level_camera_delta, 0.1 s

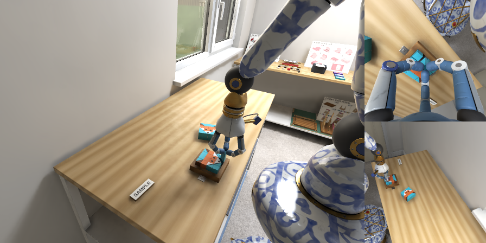R 166 411 484, 3 100 1, -26 1 -96, 7, tips 0 -12 132, 10 5 133, -10 6 132. Base. Camera 489, 3 52 85, 100 -5 0

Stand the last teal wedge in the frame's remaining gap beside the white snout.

R499508499500501498497t500501499i498499499m501500499 B500500500
